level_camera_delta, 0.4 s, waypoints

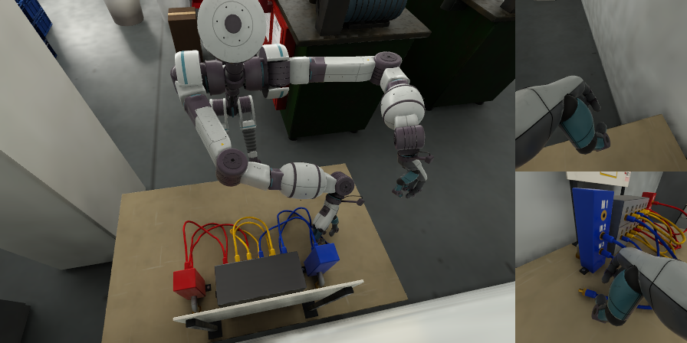R 324 1029 351, 24 89 -38, -84 -1 -54, 16, tips 24 32 133, 26 83 135, 9 55 92. L 595 848 458, -27 80 -54, -89 -42 -17, 16, tips 24 -33 133, 25 -84 135, 9 -54 93. Base. Camera 1069, 2 83 56, 100 -3 0

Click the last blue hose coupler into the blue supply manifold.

R511531480509500506501i500500500m500499500 L500500500500500500501t500500500i500500500m500500500 B500500500
